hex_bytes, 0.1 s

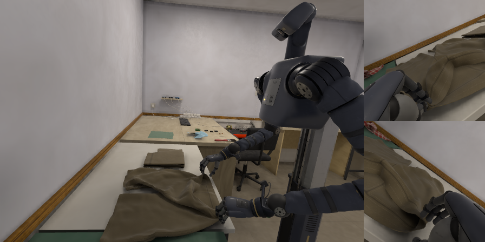R 180 494 922, -35 93 -14, -92 -37 -14, 37, tips 15 21 124, 21 73 125, 4 73 125, -13 73 121, -28 75 109. L 197 499 601, -31 87 38, 92 38 -11, 0, tips 11 -51 120, 21 -55 126, 4 -58 128, -13 -47 122, -28 -49 109. Base. Camera 532, 1 20 98, 100 -6 0

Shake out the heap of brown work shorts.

7F87FF7A78008008009618008008007FE81280080080D7FD80080080080080E800800800800800800800FFF800800800800800800800800800800800800800800800800800800
